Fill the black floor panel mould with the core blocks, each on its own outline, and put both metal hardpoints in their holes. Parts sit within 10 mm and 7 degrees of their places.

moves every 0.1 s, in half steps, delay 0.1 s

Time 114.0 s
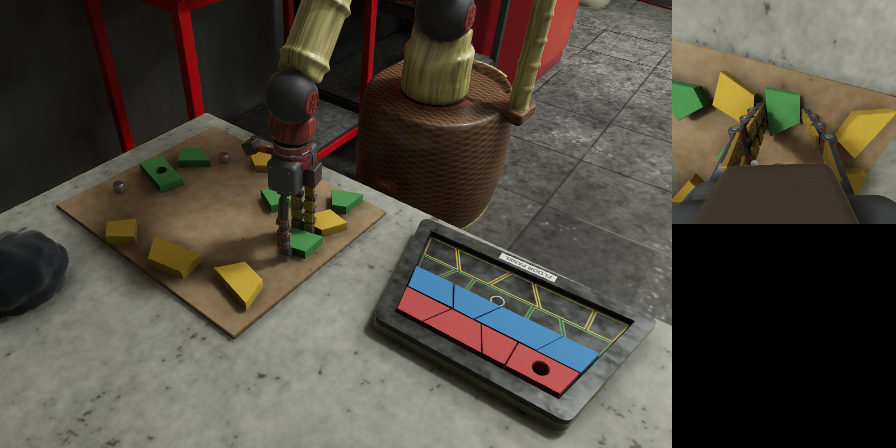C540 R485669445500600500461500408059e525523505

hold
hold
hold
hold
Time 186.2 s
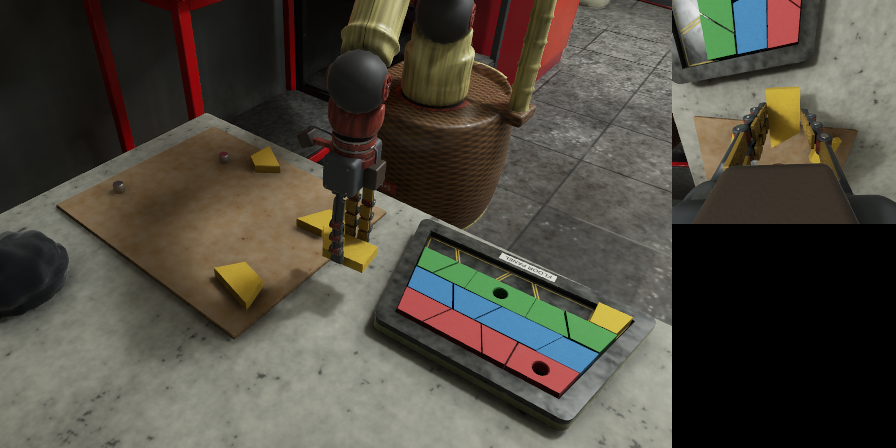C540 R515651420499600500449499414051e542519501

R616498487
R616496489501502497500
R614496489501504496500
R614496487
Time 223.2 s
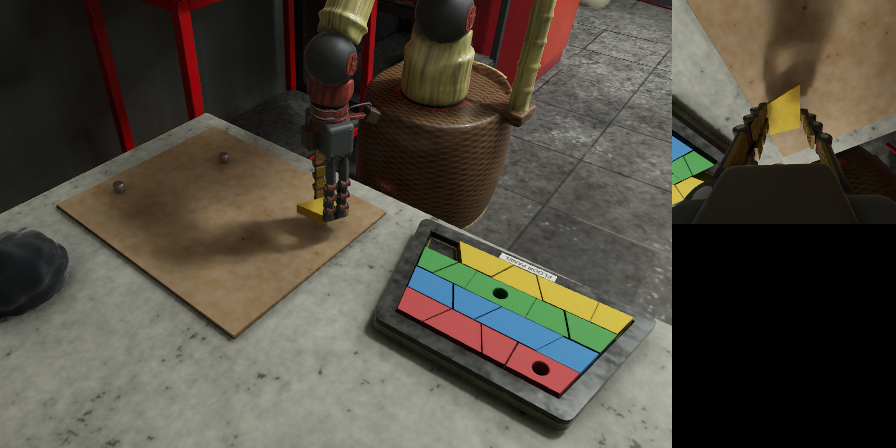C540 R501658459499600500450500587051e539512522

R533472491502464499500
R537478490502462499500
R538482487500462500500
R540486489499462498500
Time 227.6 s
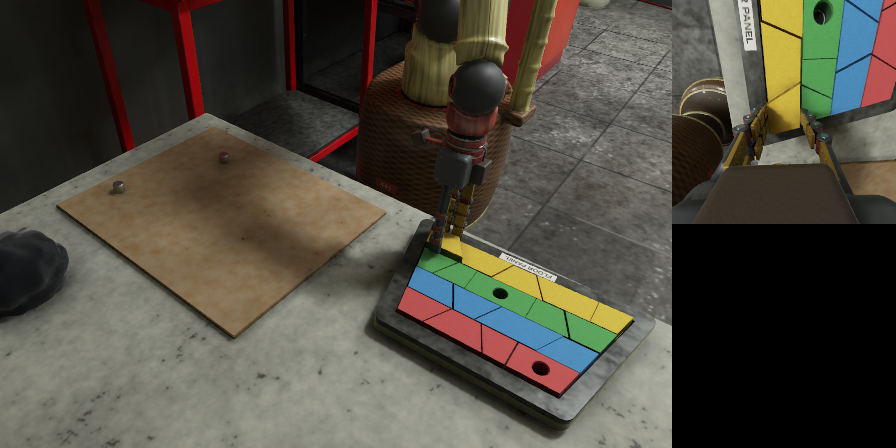C540 R552664442494599492443490419051e560514515

hold
hold
hold
hold
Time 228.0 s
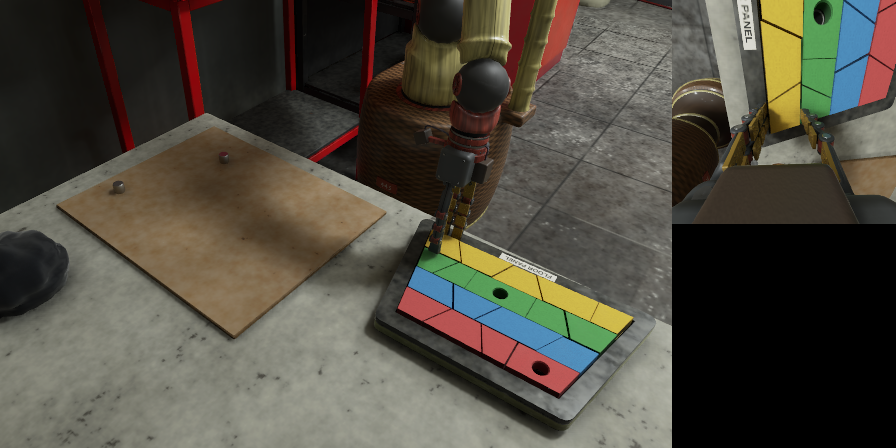C540 R553664442492599489443487419059e560514515

R501496502
R501486502
R497472505
R482454515
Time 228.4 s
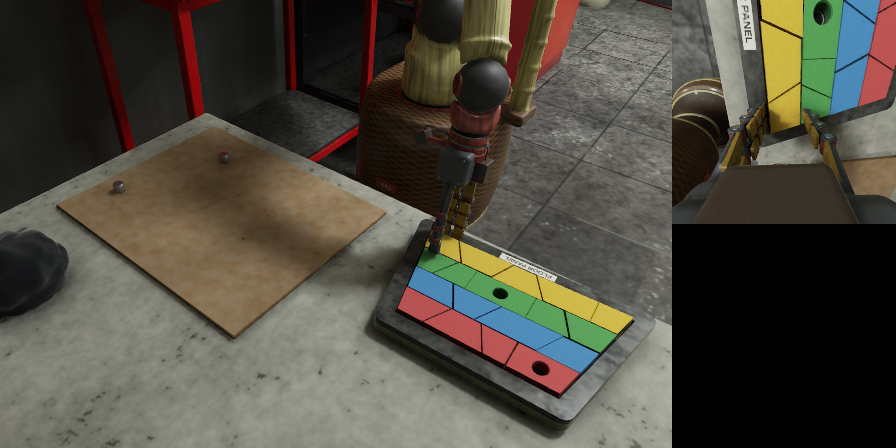C540 R553663442492599489443487419059e560513517

R461444528502502499474
R434452543
R415468556502500499500
R403486564504500499500
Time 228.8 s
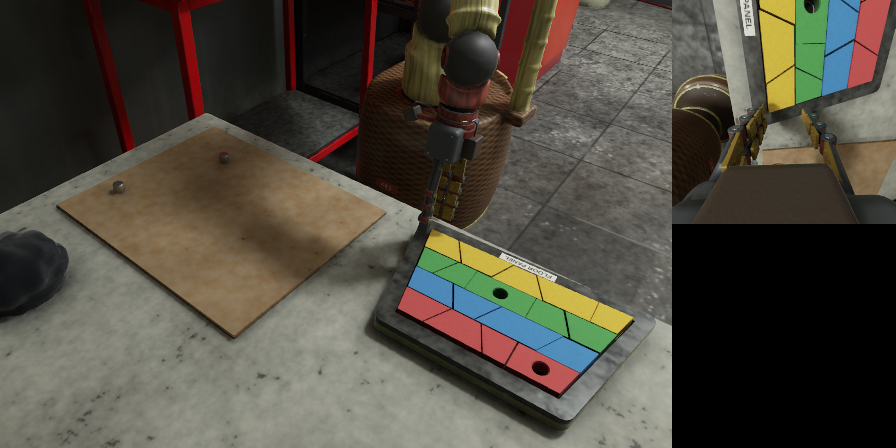C540 R543654448493599490443488419059e556507528

R401492564
R403498564504500501500
R404498566504500501500
R402498566
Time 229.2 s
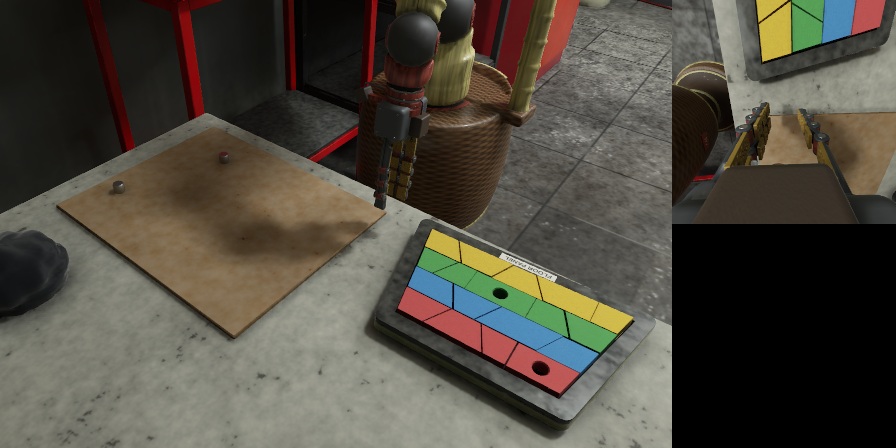C540 R523653461495600491443490419037e551506534

R402498566504502501500
R402498566
R401498564504500501500
R401498564504500501500
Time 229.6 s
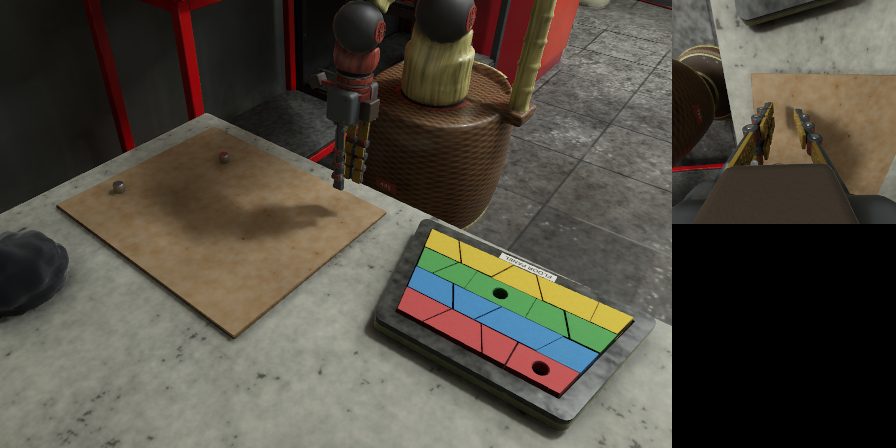C540 R503653474496600493442492419033e545506537

R401498564
R402498566504500501500
R402498566504500501500
R402498566
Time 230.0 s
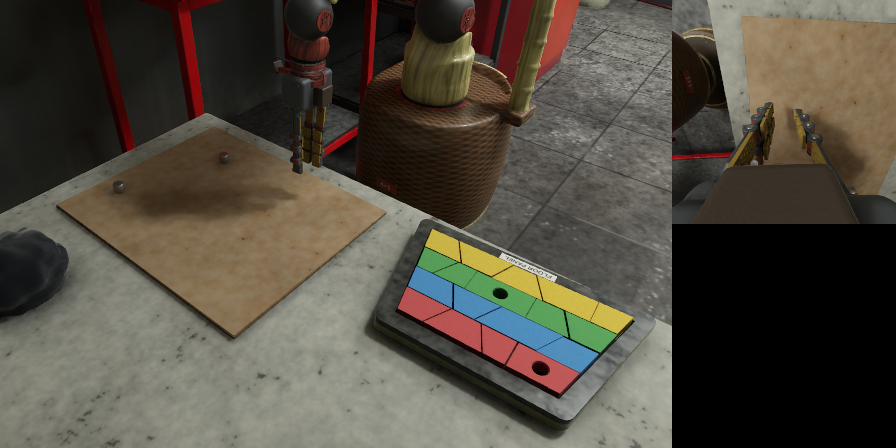C540 R483652487498600495442494419033e537507539

R402498566504502501500
R402502566
R401506564504500501500
R405512563504500501500
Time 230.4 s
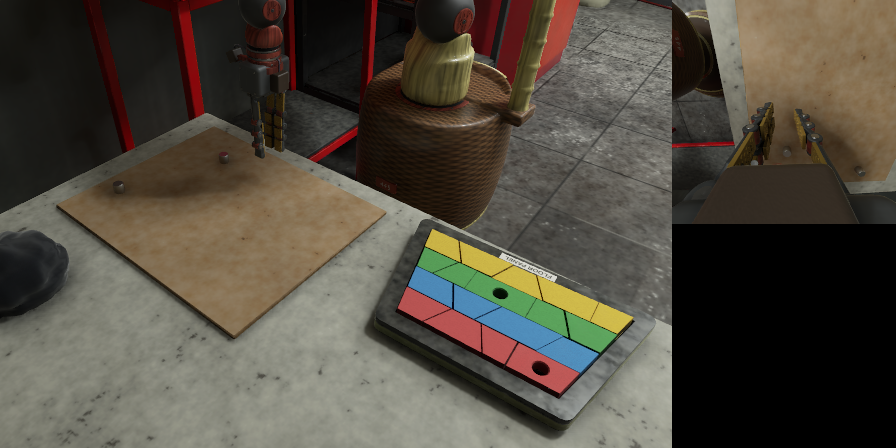C540 R464653500499600496441496419033e526509540

R408516560504500501500
R423522553504500501500
R438526542504500501500
R461524528
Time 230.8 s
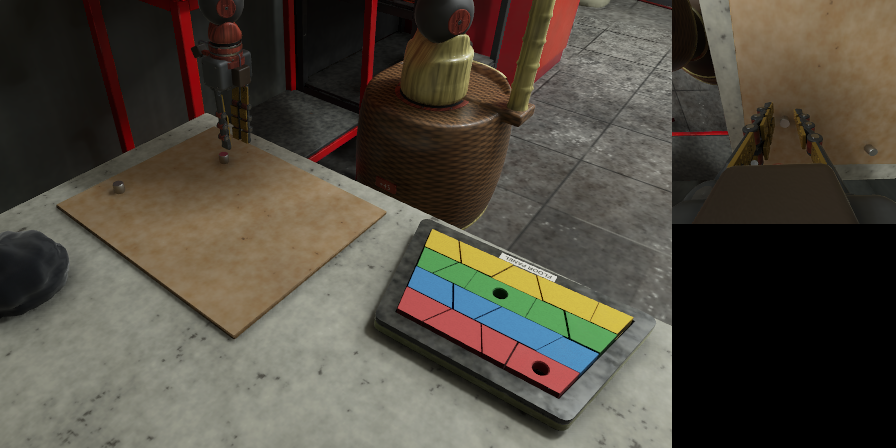C540 R446657511500600498442499419033e514514541

R478516516
R492506507
hold
R502498499
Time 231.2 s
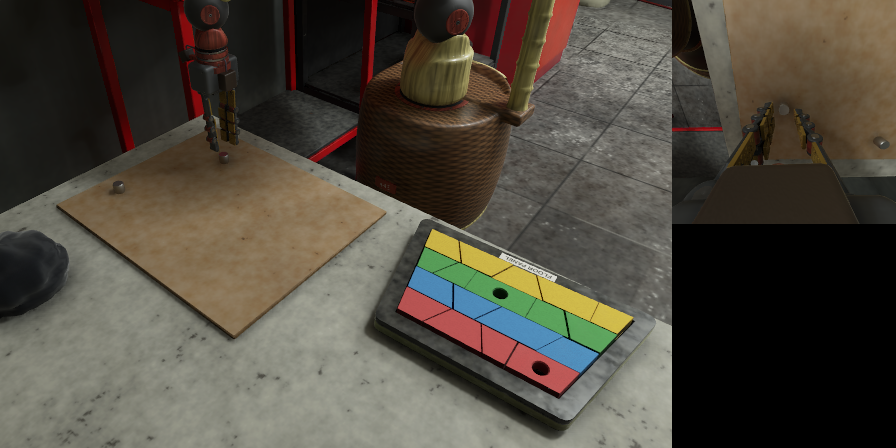C540 R441660514500600499442499419033e511516541

hold
hold
hold
R504496499
hold
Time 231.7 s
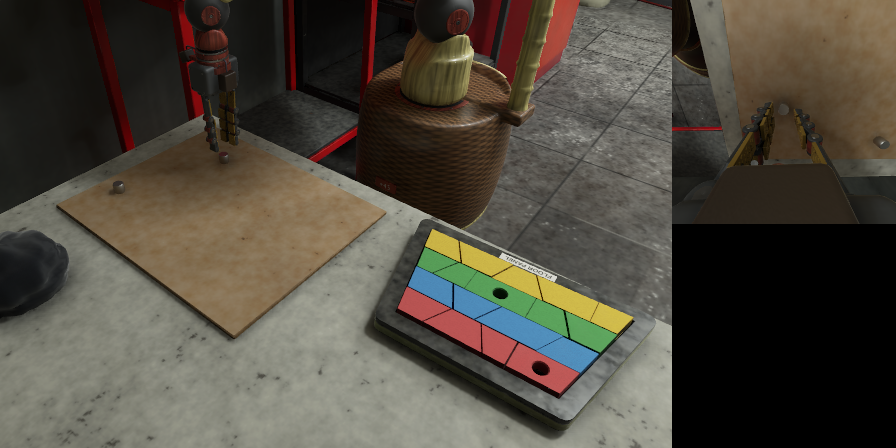C540 R441661514500600499442499419033e511516541

R504498499
hold
hold
hold
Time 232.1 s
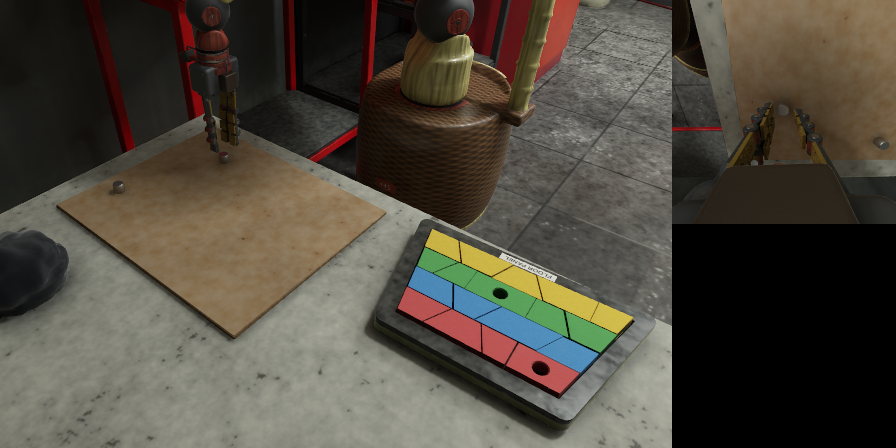C540 R442661514500600499442499419033e511516541

R502504499
R502514499
R503526501
R503528501
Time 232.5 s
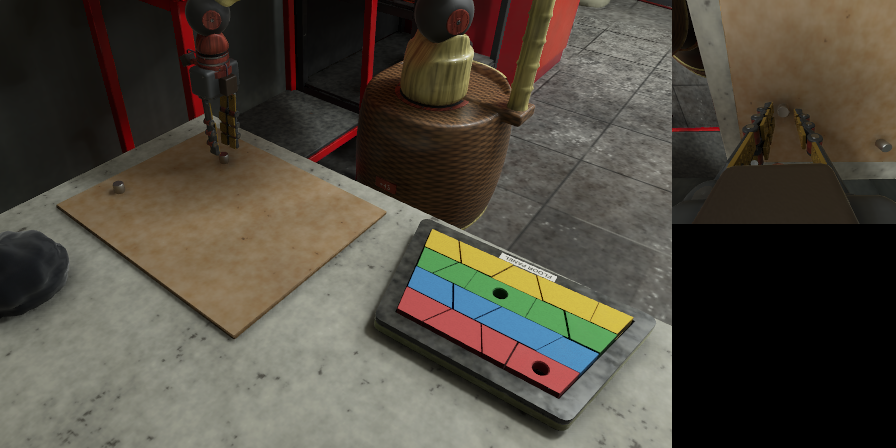C540 R442664514500600499442499419033e509518540

R503522501
R502512499
hold
hold
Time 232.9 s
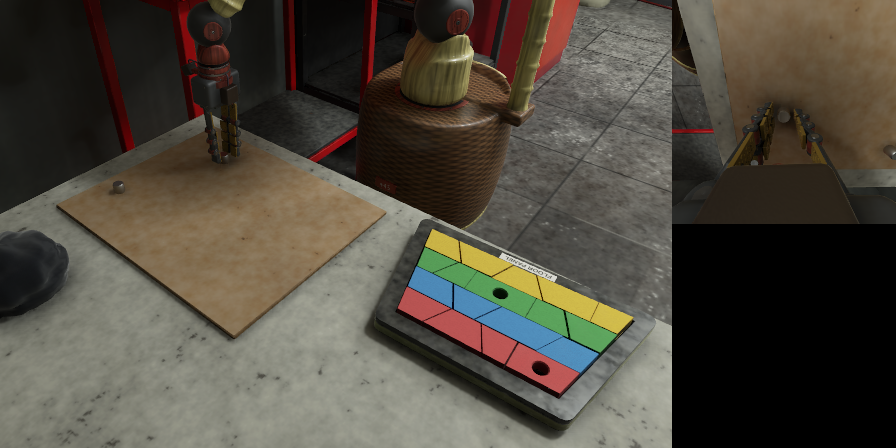C540 R442668514500600499442499419033e507520539

R503496501500500500482
hold
hold
hold
R502496499
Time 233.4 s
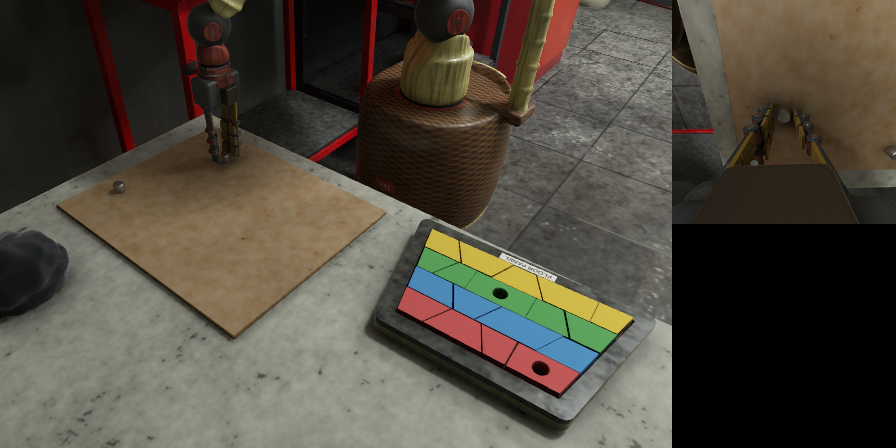C540 R442668514500600499442500419026e507520539

hold
hold
hold
R503494501500500500493
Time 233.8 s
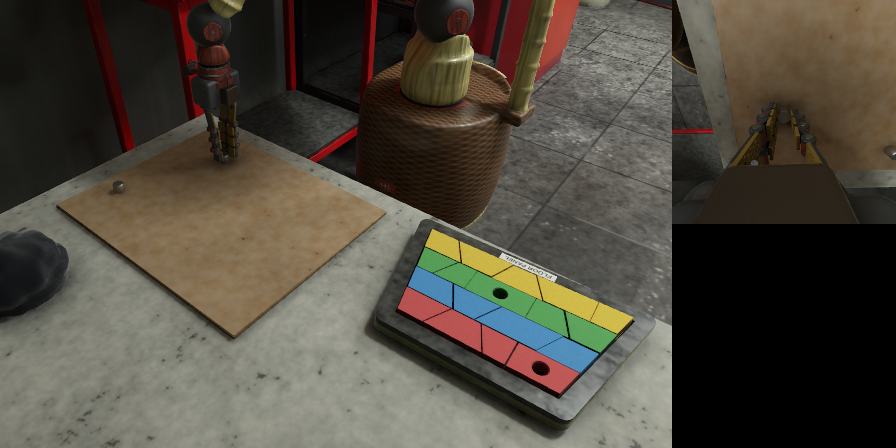C540 R442668514500600499442500419020e507520539

R503484501500500500504
R504470499
R509446495
R521428487
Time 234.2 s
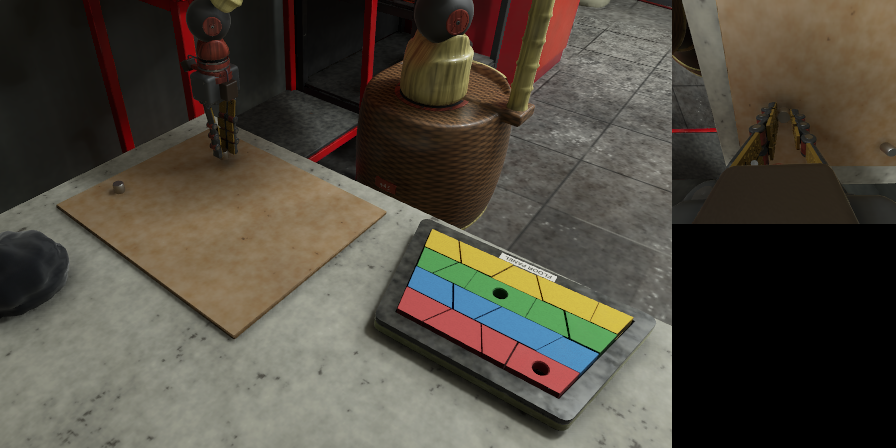C540 R442662513500600499442499419020e510517540

R547430465
R572448444
R587470431
R590486428
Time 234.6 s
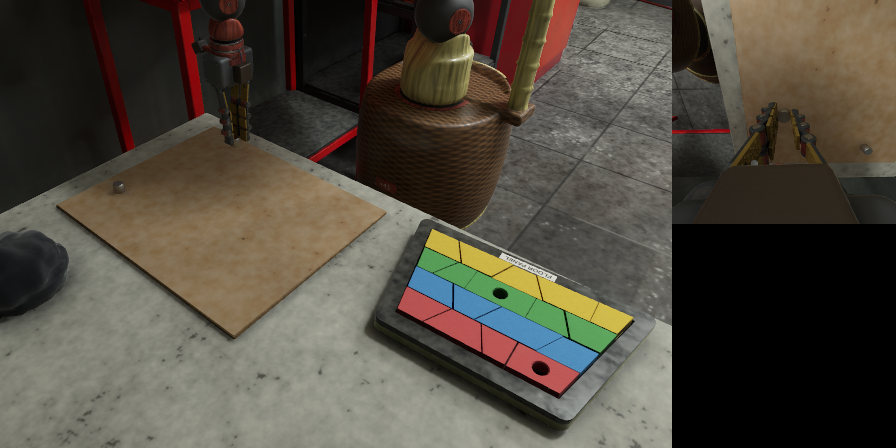C540 R455651503499600500442500419020e523510540

R592496429
R594498429
R594498429
R594498429
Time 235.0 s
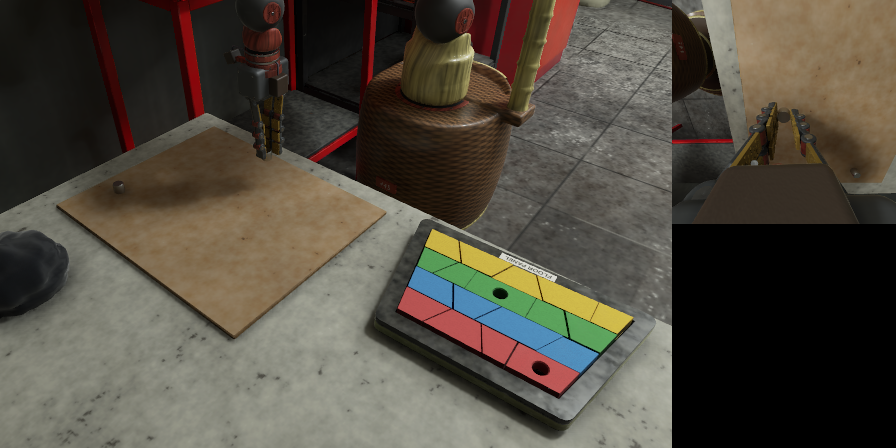C540 R474651488499600500442500419020e532508536

R592498429
R592498429
R592498429
R592500429
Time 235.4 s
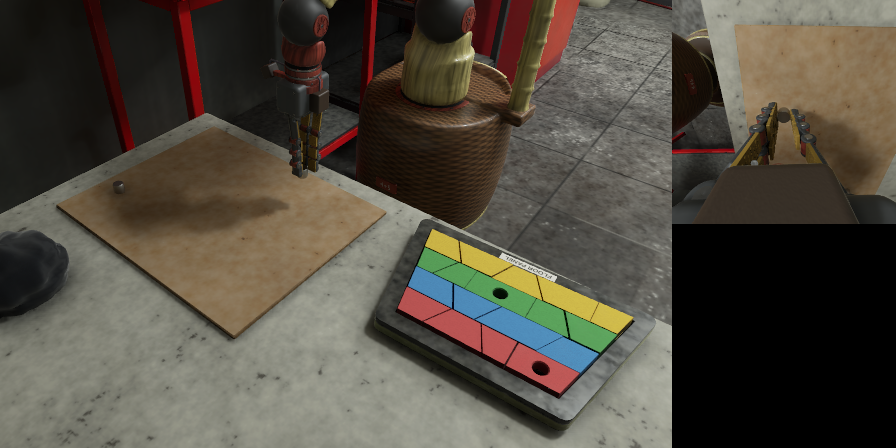C540 R492651474499600501442500419020e539507532

R592500429
R592500429
R592498427
R592498427
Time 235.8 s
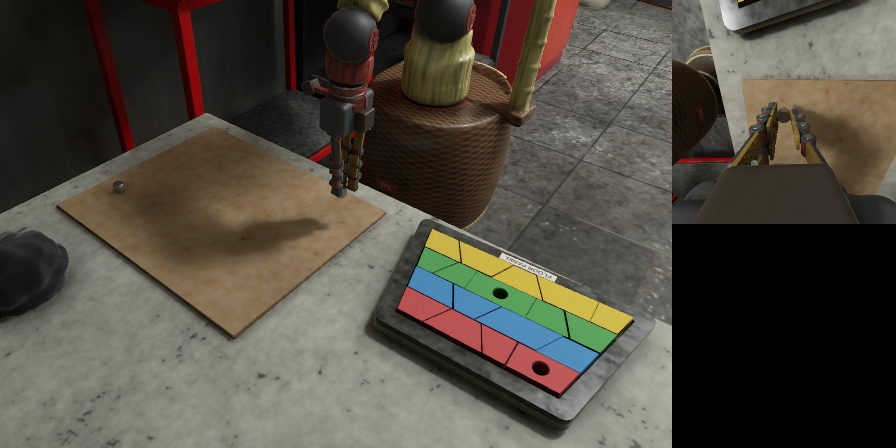C540 R511651459499600501442500419020e545508526

R592498429
R592498429
R592498429
R592498429
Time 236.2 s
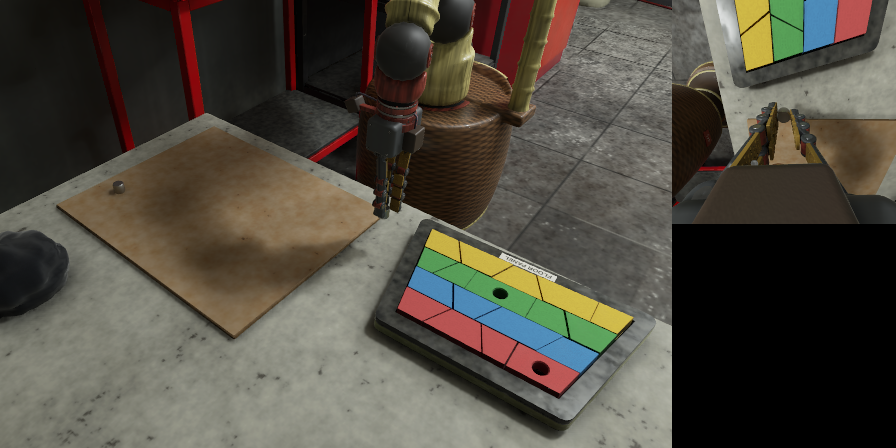C540 R530651444499600501442500419020e551510518

R592498429
R590498430
R590502430
R590504430
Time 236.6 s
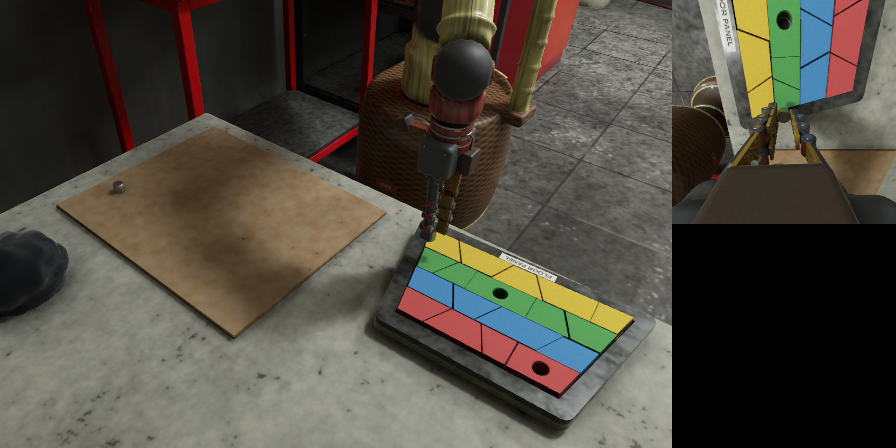C540 R549651429499600501442500419020e557514509

R590508430497500497500
R587514433
R576520443
R560522453
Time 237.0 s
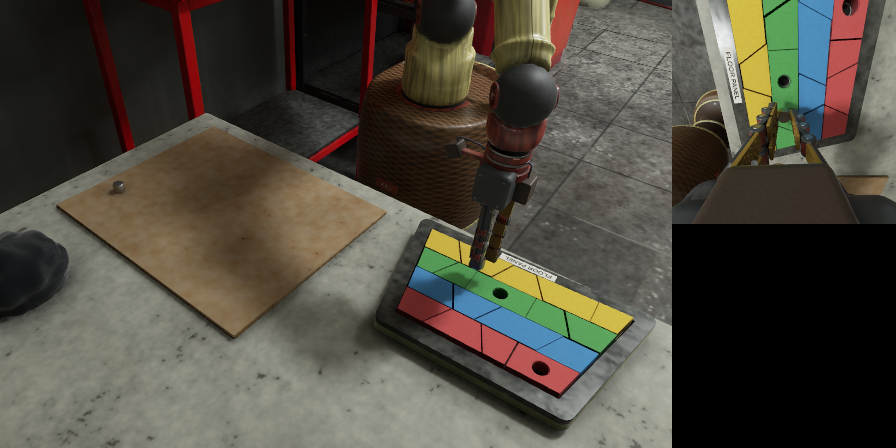C540 R567654415499600500442500419020e564520498

R540518468
R522514482
R509506495
hold
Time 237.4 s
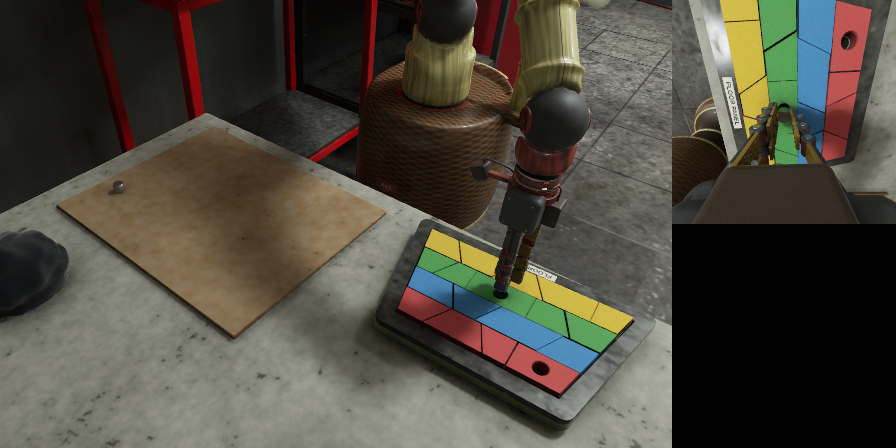C540 R572658410500600500442500419020e567523494

hold
hold
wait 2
R499496503
R497496503
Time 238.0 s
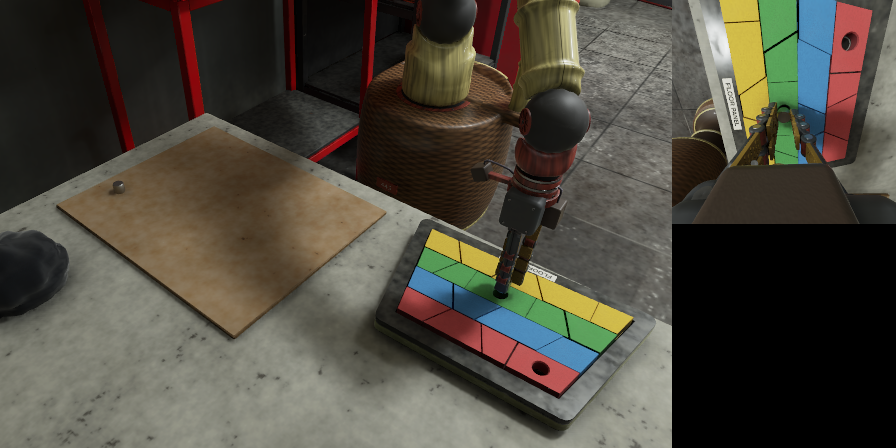C540 R572658410500600500442500419020e567523493

hold
hold
hold
R501500502
R501504502
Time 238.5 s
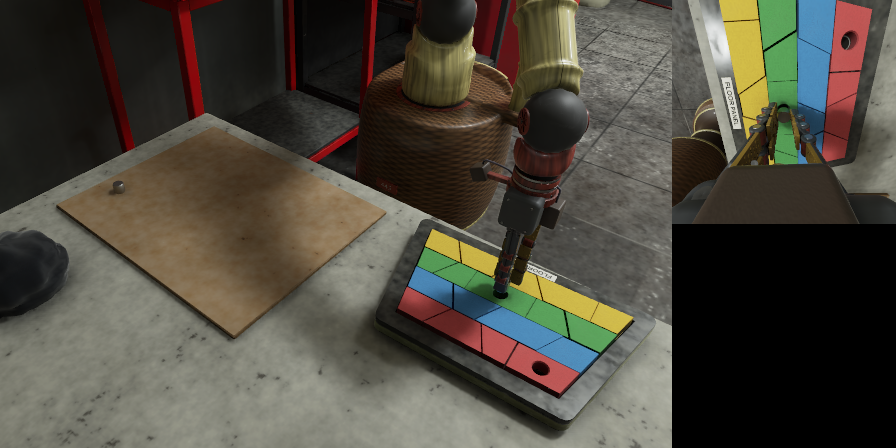C540 R572658410500600500442500419020e566523493

R501508502
R499508503
R499506503
R499506503
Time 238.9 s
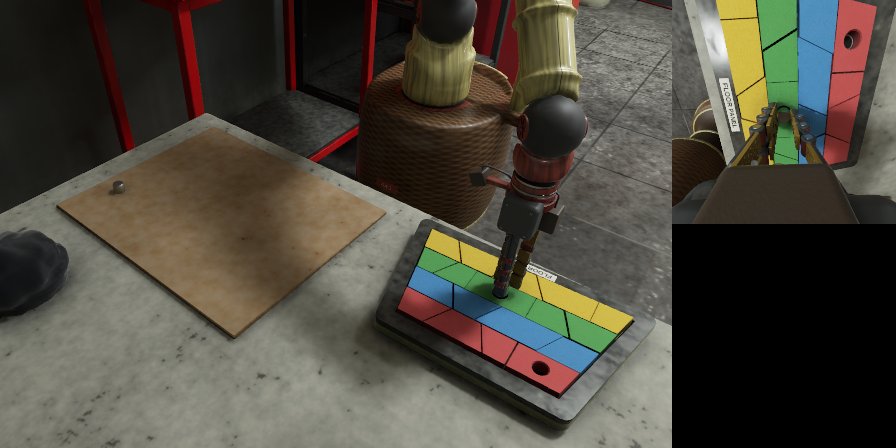C540 R572661410500600500442500419020e566524492

R501506502
R501508502
R501506502
R499504503
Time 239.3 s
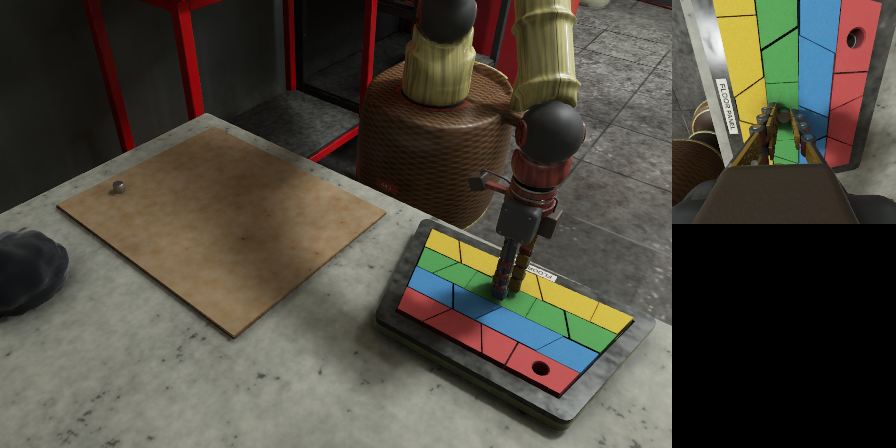C540 R572663410500600500442500419020e567525491

hold
hold
hold
R501496504500500500512
hold
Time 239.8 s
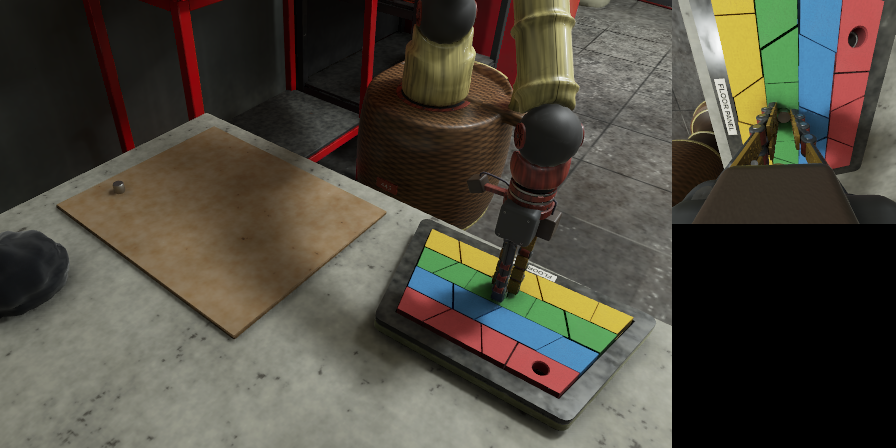C540 R572663410500600500442500419020e567526491

hold
hold
hold
hold
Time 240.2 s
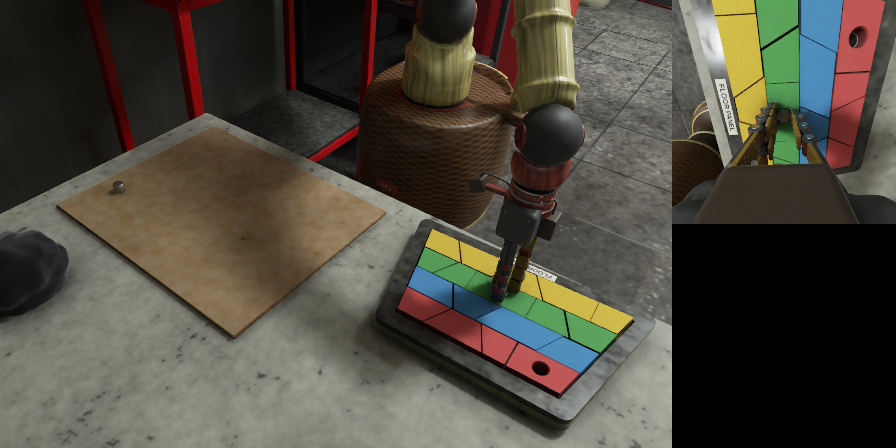C540 R572663410500600500442500419029e567526491

hold
hold
R499490503
R499480503
R487464506
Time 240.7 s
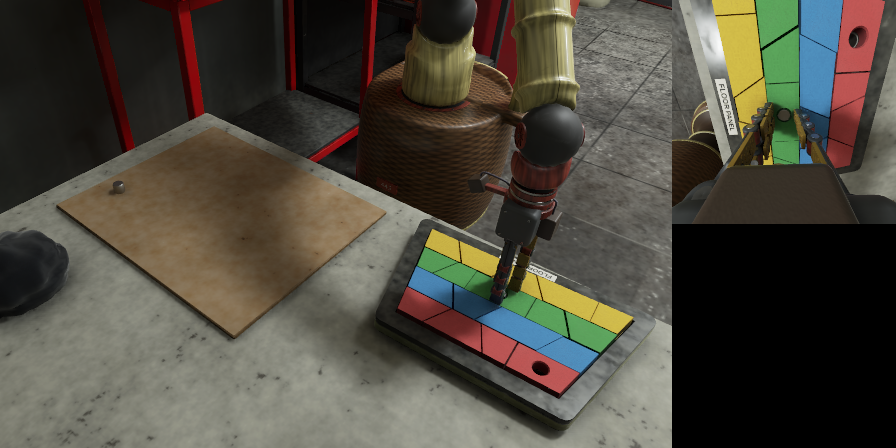C540 R572662410500600500442500419032e567525492

R465450516
R437450527
R414464539
R399480544
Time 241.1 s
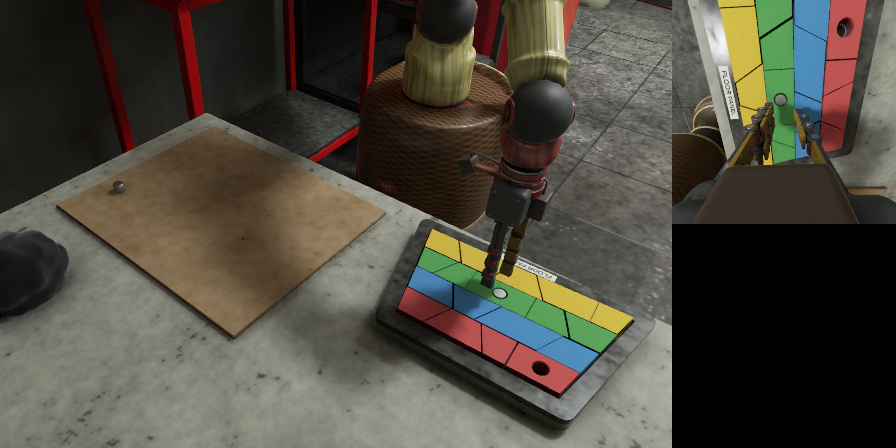C540 R563654414500600499442500419032e561519499

R393492546
R393496546
R393498546
R393496546
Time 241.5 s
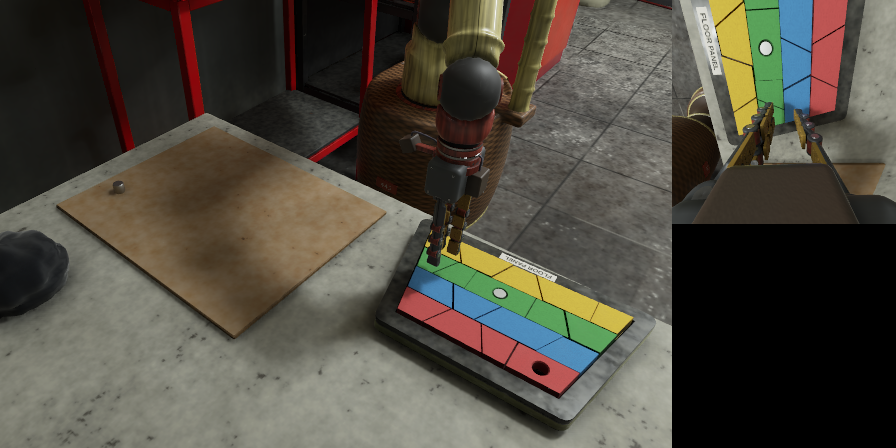C540 R541653423501600499442500419032e552516505

R391498547
R391496547
R392496544
R393498546
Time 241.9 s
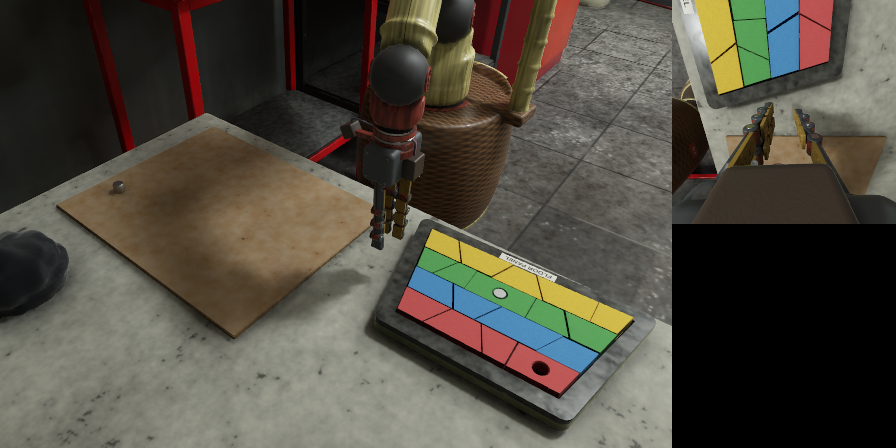C540 R519652432501600499441500419032e543515509

R393498546
R391498547
R391498547501500504500
R393498546
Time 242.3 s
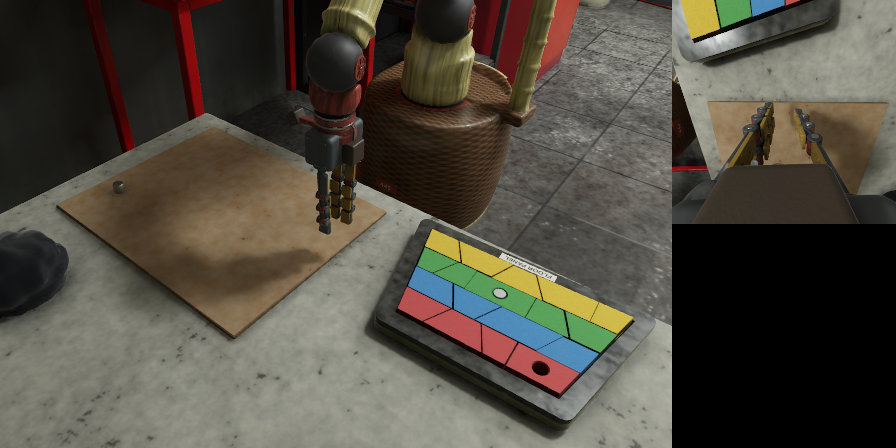C540 R497653441501600499442500419032e534515513

R392496544
R391496545
R391498547
R393498546
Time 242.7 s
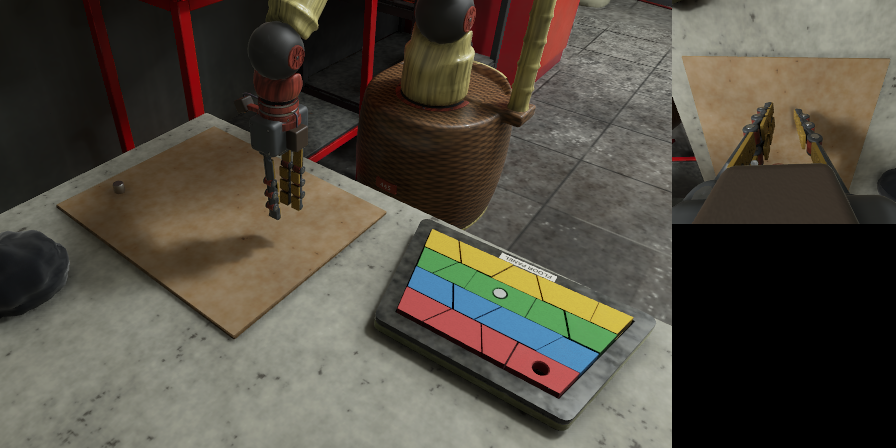C540 R475652450501600499442500419032e524517515

R392498544
R392498544
R393498546
R393496546
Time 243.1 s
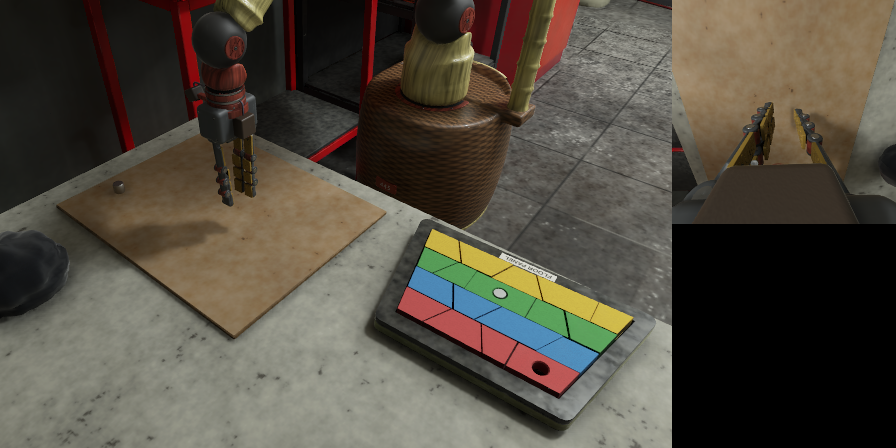C540 R453653459501600499442500419032e513521517

R393496546
R392496544
R392498544
R395500546
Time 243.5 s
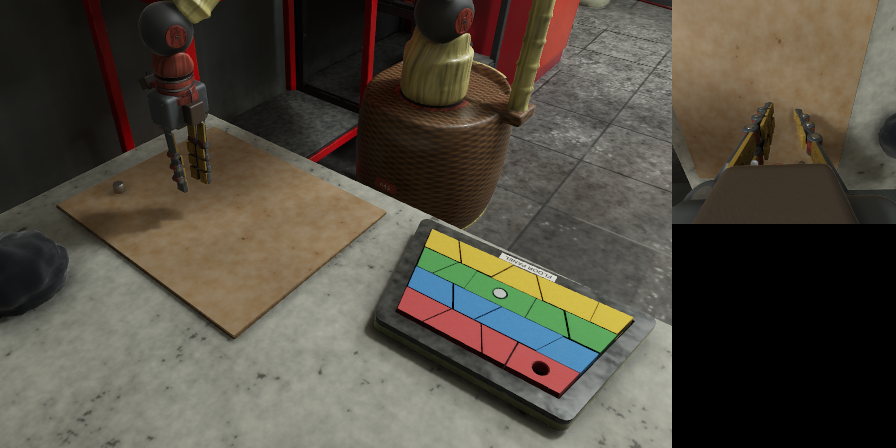C540 R430652468501600499442500419032e501527520

R395502546
R396506543
R398512542
R408520539
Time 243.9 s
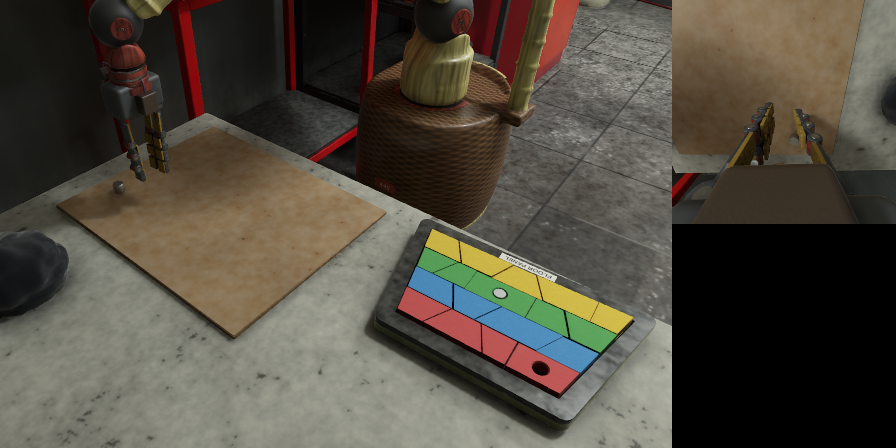C540 R408654477501600499442500419032e488536522

R424524532501502502500
R449524523
R468518513501500504500
R487510506
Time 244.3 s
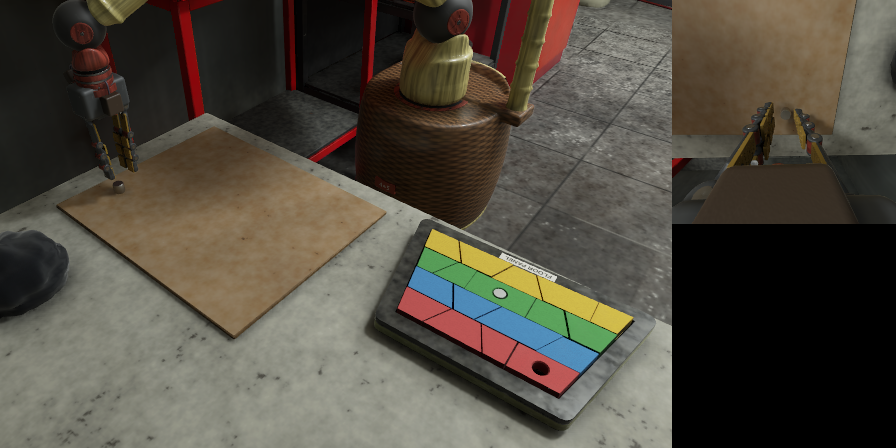C540 R393660483501600499441500419032e479544523

hold
hold
hold
hold
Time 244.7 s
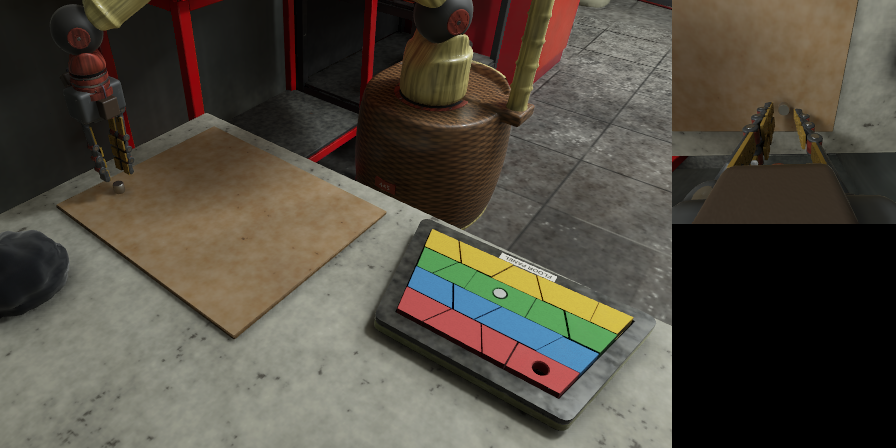C540 R392661484500600500441500419032e479545523

hold
hold
R506496498
hold
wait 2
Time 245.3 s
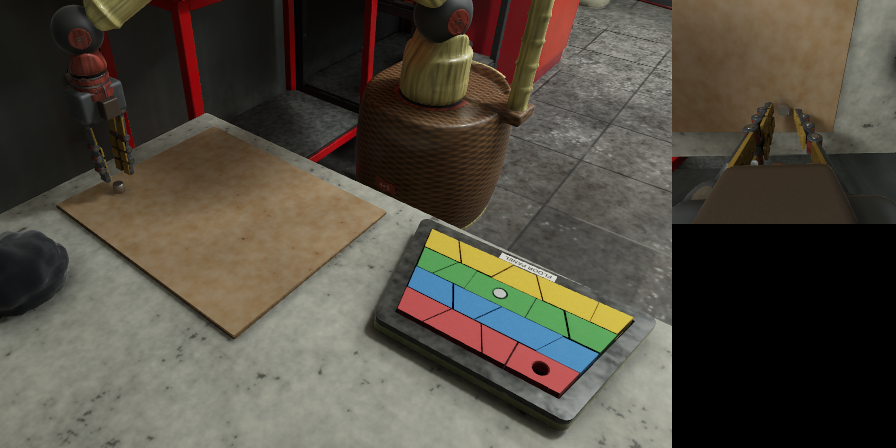C540 R392661484500600500441500419032e479545523

R503506501
R503516501
R504526501
R502526499
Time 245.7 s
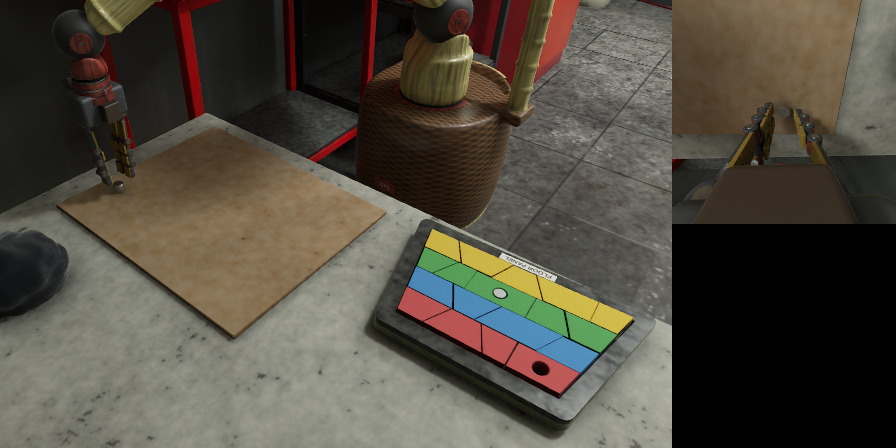C540 R392664484500600500441500419032e478546523

R502520499
R502510499
R504502501
hold
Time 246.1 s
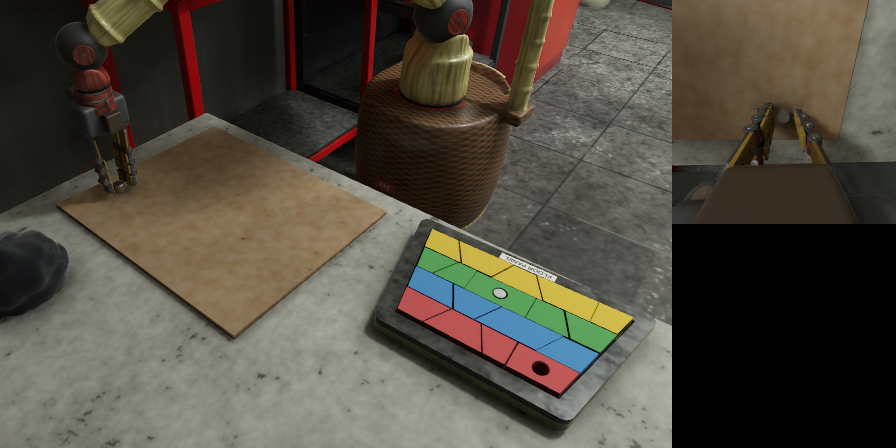C540 R392668483500600500441500419032e478548522

R503496501
R503496501500500500482
hold
hold
hold
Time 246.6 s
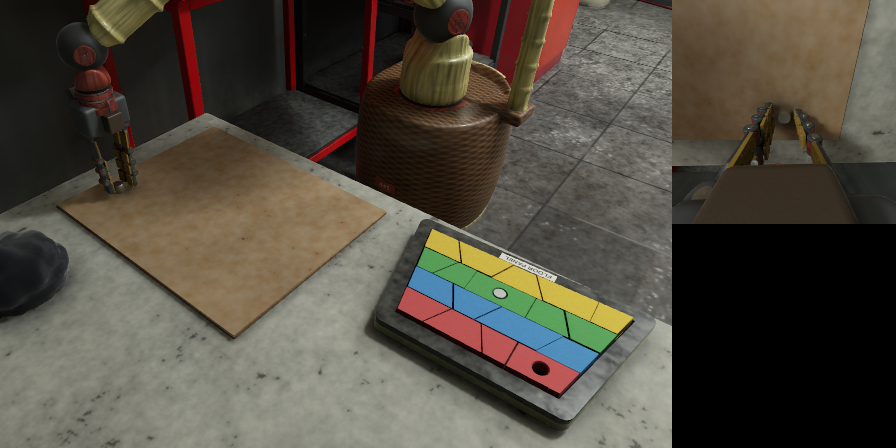C540 R393668484500600500441500419030e478548522

hold
R502496499
hold
hold
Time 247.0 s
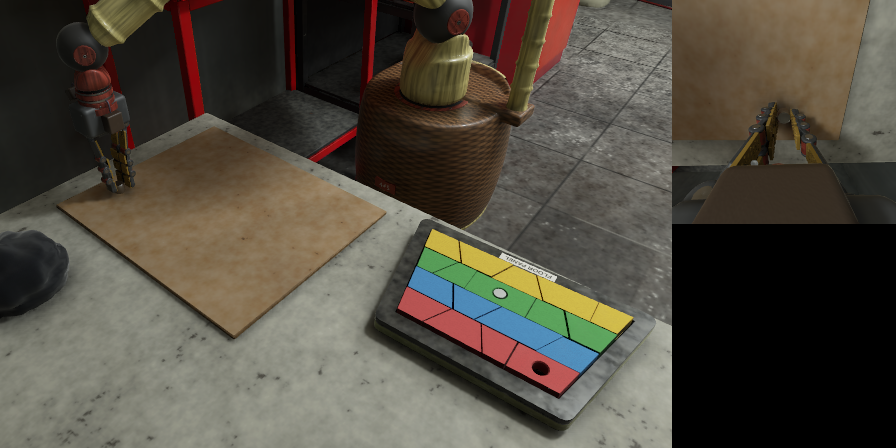C540 R393668484500600500441500419021e478548522

R503494501500500500493
R503484501
R504468501
R511444496
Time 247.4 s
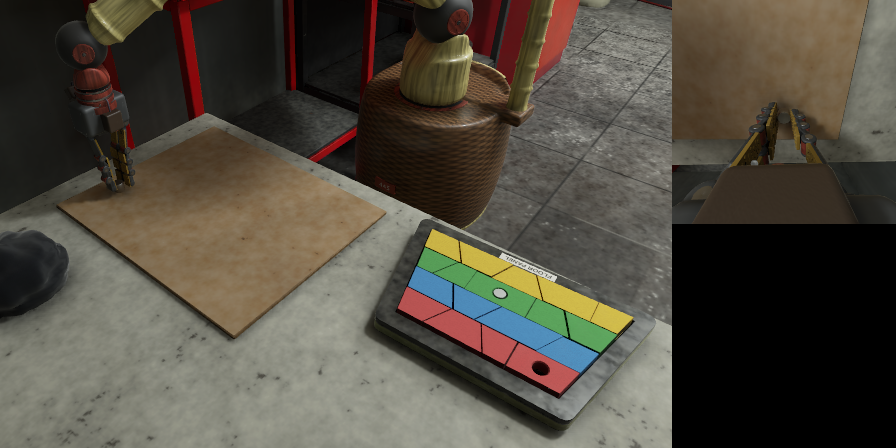C540 R393665484500600500441500419020e478547523

R523426488
R551428470
R580446454
R597470444
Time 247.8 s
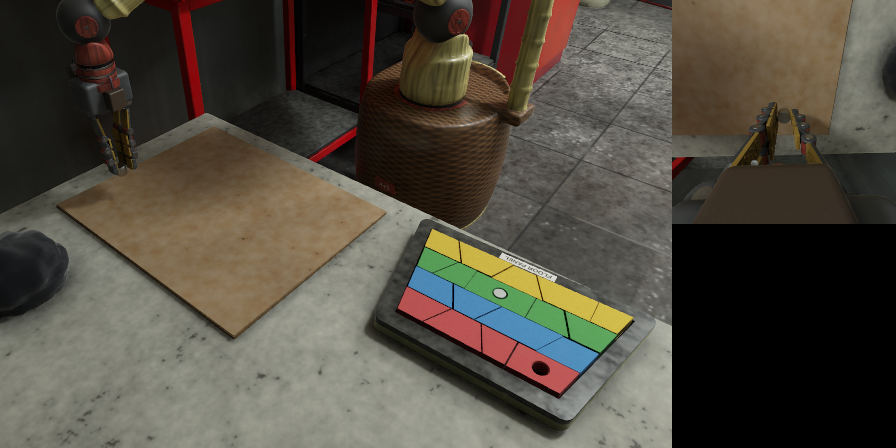C540 R402653478499600500441500419020e487537522

R601482441
R603494442
R601496441
R602498441
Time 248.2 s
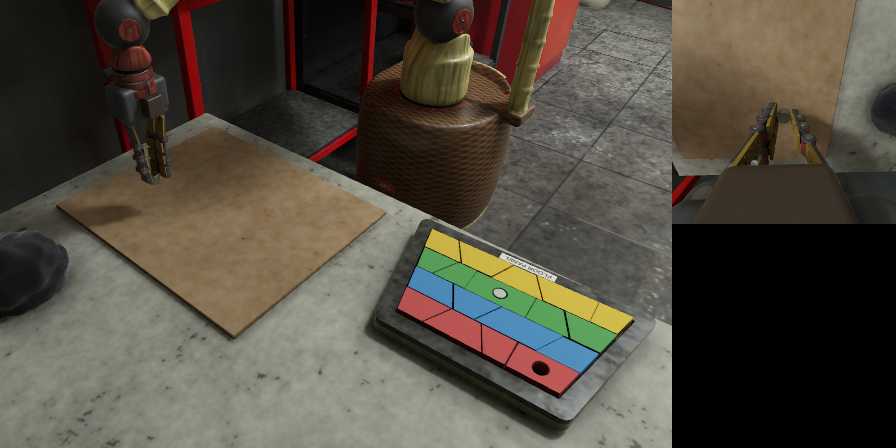C540 R423651466499600500441500419020e499529518

R602498441
R603496442
R603496442
R601496443
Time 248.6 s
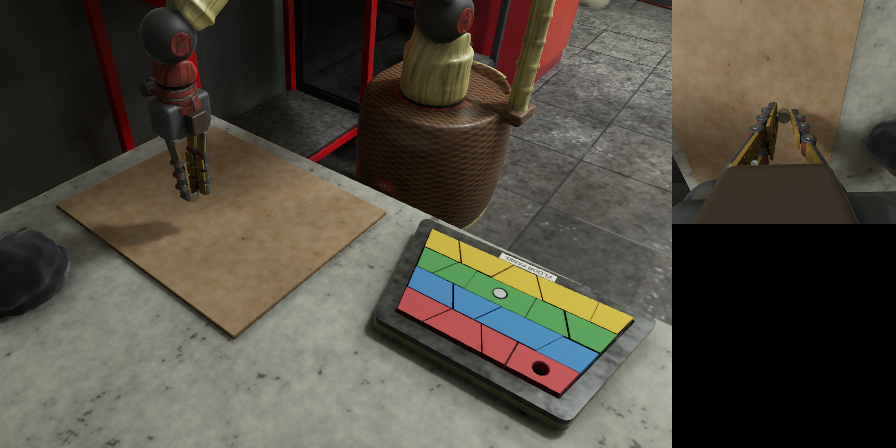C540 R444651454499600500441500419020e510524513

R601498441
R601498443
R601496443
R599496444
